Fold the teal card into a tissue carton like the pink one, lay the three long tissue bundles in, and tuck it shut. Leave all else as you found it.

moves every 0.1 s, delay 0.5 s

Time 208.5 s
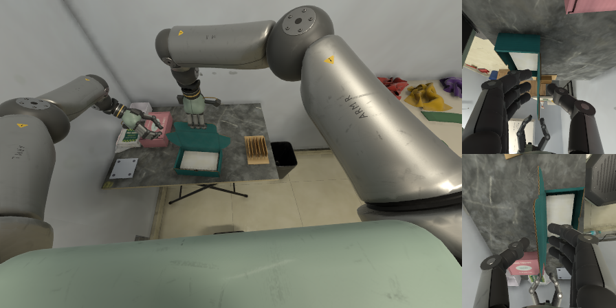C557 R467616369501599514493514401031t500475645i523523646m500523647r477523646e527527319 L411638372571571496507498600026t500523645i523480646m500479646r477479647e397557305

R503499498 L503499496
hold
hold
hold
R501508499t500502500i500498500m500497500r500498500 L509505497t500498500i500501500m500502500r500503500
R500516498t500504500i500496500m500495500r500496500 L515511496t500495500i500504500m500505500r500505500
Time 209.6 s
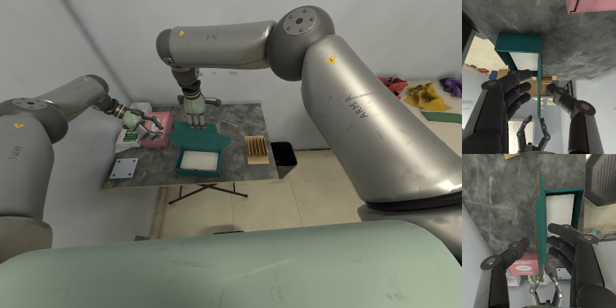C557 R467620369501599514493514401028t500476645i523522646m500522647r477522646e527530320 L415641371571571496507498600023t500521645i523480646m500480646r477481647e397559305

R502499498t500504500i500496500m500495500r500496500 Lt500495500i500504500m500505500r500506500
Rt500504500i500496500m500495500r500496500 L502498498t500501500i500504500m500505500r500506500
Rt500504500i500496500m500495500r500496500 Li500504500m500505500r500506499
Rt500504500i500496500m500495500r500496500 Li500504500m500505500
Rt500504500i500496500m500495500r500496500 Li500504500m500504500r500503500
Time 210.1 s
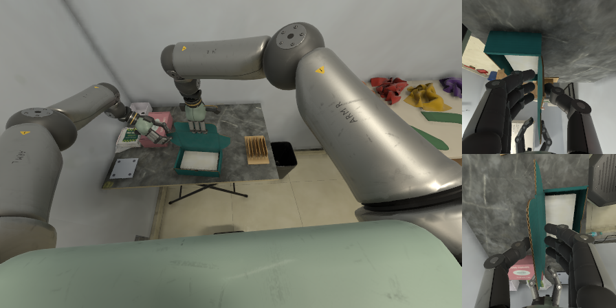C557 R467624369501599514493514401016t500481644i523517646m500515647r477517646e526532320 L422649371571571497507497600011t500515645i523486646m500487647r477487647e397564304

R501501497503501500500t500499500i500496500m500495500r500495500 Li500504500
R501503495506501500500i500496500r500495500 Li500502500m500501500r500499500
R501503493509500499500i500496500r500495500 Lt500493498i500502499m500503499r500503499
R501502492512500499500i500495500r500496500 Lt500485493i500505497m500508496r500507496
R501501491514500499500t500510496i500497498m500495497r500497498 Lt500477488i500510495m500512494r500512494
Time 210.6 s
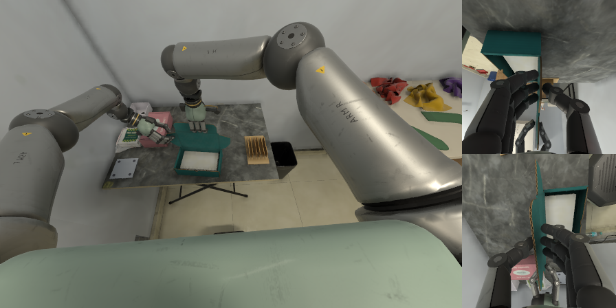C557 R467624369501599514493514401005t500486645i523511646m500508647r477511646e526532320 L422649371571571497507497600004t500515645i523491646m500494647r477494646e398564305

R501501491514500499500t500519491i500493496m500490495r500493496 Lt500478488i500510495m500513493r500513493
R501502492513500499500t500526487i500490494m500487493r500490494 Li500510495m500514493r500513493
R501502492513500499500m500487493
R501503491514500499500t500522488m500486493
R501503490514500499500t500522488i500490495 Li500509496
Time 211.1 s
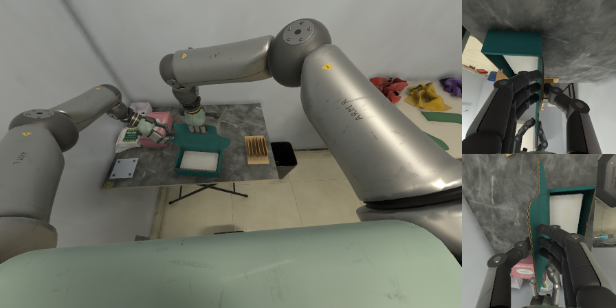C557 R466626366502595532493532406002t500485645i523505646m500504647r477505646e529531321 L422649371571571497507497600000t500511643i523495645m500496646r477496646e397564305

R501506488514500499500
R501509486514500499500
R501513484513500498500
R501515484510500498500 Lr500516492
R502513490506499499500
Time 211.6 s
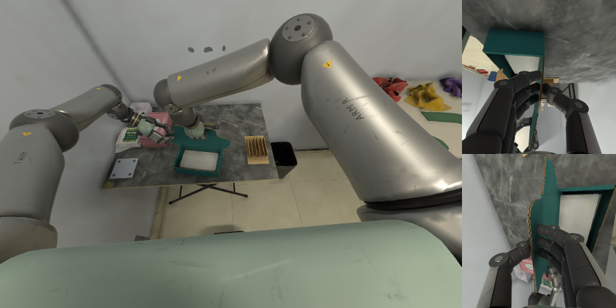C557 R466627363504585552493553415000t500488644i523505645m500504646r477503645e526530320 L423649371571571497508497600000t500511643i523496645m500496646r477496646e398564305

hold
R503505500
R503504499
hold
hold
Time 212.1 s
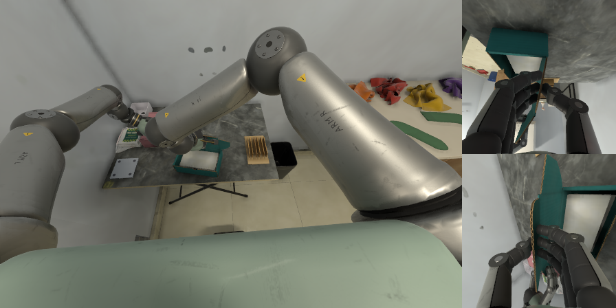C557 R465630357505571570495570429000t500488643i523504644m500503646r477502644e517534317 L423649371571570497508497600000t500511643i523497645m500496646r477494646e398564306

R500502491499505500500t500515493i500493497m500490495r500495497
R497502484499508500500t500504498i500498499m500497499r500498499
R497504486499506500500t500499500i500501500m500501500r500501500
R499505491 Lt500480490i500506497r500519491
R501508493t500500499i500501500m500501500e497511500
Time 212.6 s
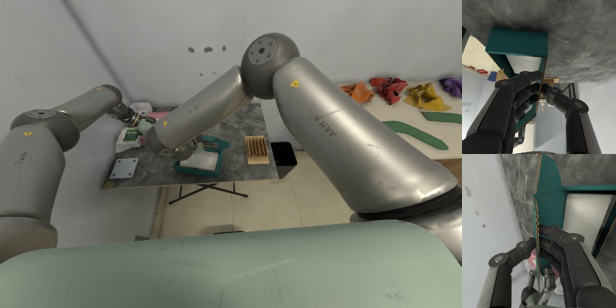C557 R465631357505570571495572430000t500489643i523505645m500503646r477502644e516534316 L423649371571571497508497600000t500511643i523497645m500496646r477495646e398564305

R501510494t500501499i500502500m500502500r500502500e499513501
R501512496t500500499i500504500m500504500r500504500e500512501 L501498498
R501513497t500496500i500510501m500510500r500511501e499514501
R502514499t500491501i500514502m500516501r500516502e501515502
R502514501t500490501m500514501r500514502
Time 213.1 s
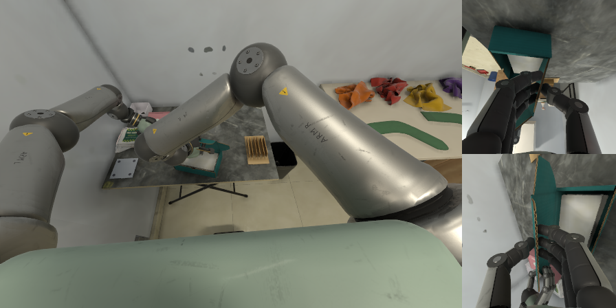C557 R464632352510570571489571431002t500484644i523505645m500504646r477503644e511538314 L423649371571570497508497600000t500511643i523498644m500496646r477493647e398564305

R503513503t500491500i500508500
R503511504i500504500m500505500r500505500 Li500508496r500515492
R503509505t500498500
R503508504
R502505502t500502501 Li500510495r500513493
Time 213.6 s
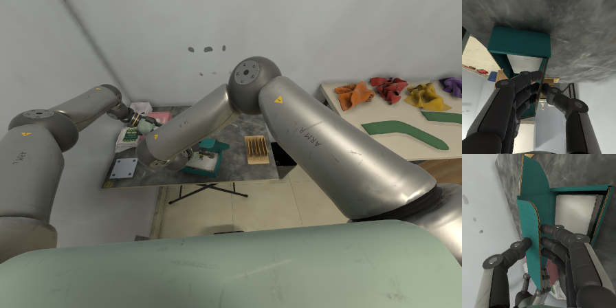C557 R464637351510570571489571431022t500475644i523516646m500515646r477515646e511543314 L423649371571571497508497600000t500511643i523497645m500496646r477495646e397564305

R502501501t500504501
R502493496499497500500t500505500
R502483490499493500500t500506500
R502474485499490500500t500506500e511476505
R504470483498490500500t500506500e514467504
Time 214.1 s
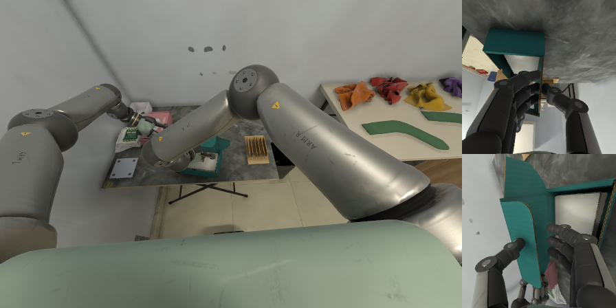C557 R464642353510570571489571431037t500467645i523521646m500522647r477522646e511546314 L422649371571571497507497600000t500511643i523495645m500496646r477497646e397564305

R512475488496494500500t500506499e518466504
R523481496493499500500e525469506
R538484502488504501500t500501500e539466509
R550484505484507502500e555465511
R556485507482508503500e568474512
